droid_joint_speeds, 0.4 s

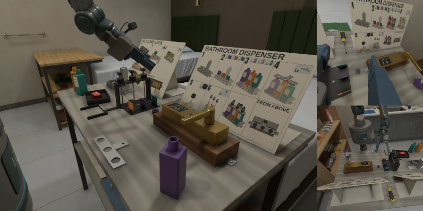R joints -25 39 115 -95 43 -33, 625 93 214, 62 -45 -64, -59 -81 0, 90. Torso joints 262. Camera 195 -447 357, 60 69 -40, 75 -66 -2

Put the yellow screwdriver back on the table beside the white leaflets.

done
